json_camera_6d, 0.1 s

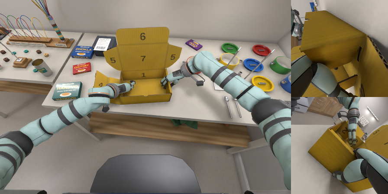R 118 -52 661, -14 52 84, -99 -6 -13, 5, tips 12 38 103, 18 55 105, 4 56 105. L -109 -63 652, -19 -33 93, -97 19 -13, 75, tips 15 10 102, 18 -77 105, 3 -77 106. Base. Head 0 52. Camera 551, 0 -53 -85
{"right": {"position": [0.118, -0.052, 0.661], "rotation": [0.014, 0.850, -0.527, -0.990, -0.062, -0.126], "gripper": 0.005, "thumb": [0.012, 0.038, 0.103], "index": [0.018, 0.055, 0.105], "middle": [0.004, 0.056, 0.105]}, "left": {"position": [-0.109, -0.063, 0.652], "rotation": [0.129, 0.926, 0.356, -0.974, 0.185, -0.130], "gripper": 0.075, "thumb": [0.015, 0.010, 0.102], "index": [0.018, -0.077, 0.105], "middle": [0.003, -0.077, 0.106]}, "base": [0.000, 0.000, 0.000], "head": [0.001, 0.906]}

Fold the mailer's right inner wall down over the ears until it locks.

{"right": {"position": [0.118, -0.049, 0.666], "rotation": [0.016, 0.847, -0.531, -0.991, -0.059, -0.123], "gripper": 0.000, "thumb": [0.014, 0.049, 0.099], "index": [0.017, 0.048, 0.103], "middle": [0.004, 0.053, 0.103]}, "left": {"position": [-0.109, -0.064, 0.653], "rotation": [0.130, 0.925, 0.358, -0.974, 0.186, -0.129], "gripper": 0.067, "thumb": [0.014, 0.002, 0.103], "index": [0.018, -0.077, 0.105], "middle": [0.004, -0.077, 0.106]}, "base": [0.000, 0.000, 0.000], "head": [0.001, 0.906]}
